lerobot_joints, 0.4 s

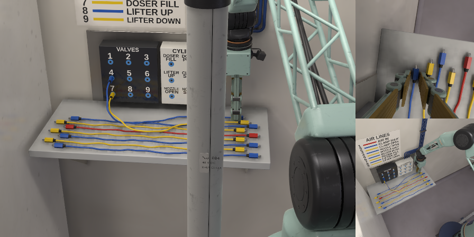R joints -11 55 89 -3 34 103, 903 161 25, 5 -2 -100, -100 -1 -5, 22. Torso joints 244. Camera -681 174 856, 87 10 -48, 11 -99 -1
{"j1.pos": -11.1, "j2.pos": 54.5, "j3.pos": 88.8, "j4.pos": -3.1, "j5.pos": 34.0, "j6.pos": 103.2, "grip.pos": 12, "t1.pos": 244.1}

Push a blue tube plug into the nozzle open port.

{"j1.pos": -11.0, "j2.pos": 54.6, "j3.pos": 88.9, "j4.pos": -2.3, "j5.pos": 33.7, "j6.pos": 102.4, "grip.pos": 0, "t1.pos": 243.9}
